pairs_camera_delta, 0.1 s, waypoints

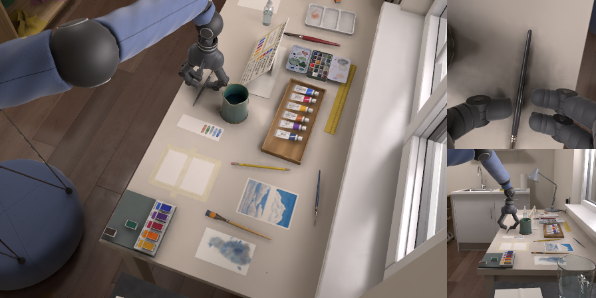R -66 -209 1362, -10 49 86, -95 -31 6, 18, tips 0 -21 160, 15 19 160, -15 19 160. Base. Camera 1823, 4 -52 -85

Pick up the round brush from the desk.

position x=-4 y=+14 z=-10 rotation rx=+0.0 ry=-0.2 rz=+0.1 grip=-1 thumb thumb_x=+0 thumb_y=+0 thumb_z=-1 index index_x=+0 index_y=+0 index_z=+0 middle middle_x=+0 middle_y=+0 middle_z=+0 | base forward=+0 left=+0 turn_left=+0.0
